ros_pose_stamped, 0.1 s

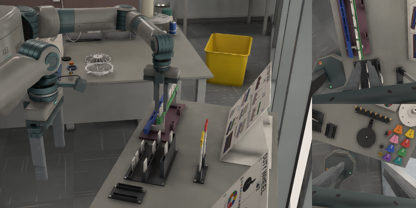R 362 -381 333, 0 0 -100, 0 -100 0, 128. L 586 230 164, 0 1 -100, 99 -16 0, 21. Base. Camera 682 -1197 921, -7 88 -46, 100 9 2
right_pose: {position: {x: 0.3625, y: -0.3812, z: 0.3332}, orientation: {x: 1.000, y: 0.000, z: -0.001, w: 0.000}}
right_gripper: {position: 0.1280}
left_pose: {position: {x: 0.5857, y: 0.2295, z: 0.1641}, orientation: {x: -0.761, y: -0.649, z: -0.006, w: 0.003}}
left_gripper: {position: 0.0208}
base: {forward: 0.0000, left: 0.0000, turn_left: 0.000}

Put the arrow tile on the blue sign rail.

right_pose: {position: {x: 0.3626, y: -0.3815, z: 0.3331}, orientation: {x: 1.000, y: 0.000, z: -0.001, w: 0.000}}
left_pose: {position: {x: 0.5757, y: 0.1579, z: 0.1533}, orientation: {x: -0.761, y: -0.649, z: -0.004, w: 0.001}}
